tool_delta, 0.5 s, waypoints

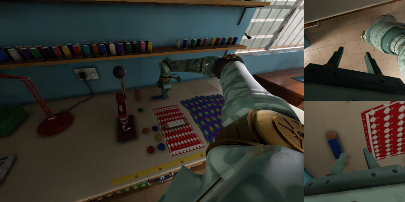R 81 425 566, -1 100 0, 19 0 -98, 50. L -331 367 -91, 0 100 0, 98 0 -18, 59. Base. Head -45 40. Camera 633, 0 64 77, 100 0 0

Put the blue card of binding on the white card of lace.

R495447501501500501500 L500500500500500500500 B500500500
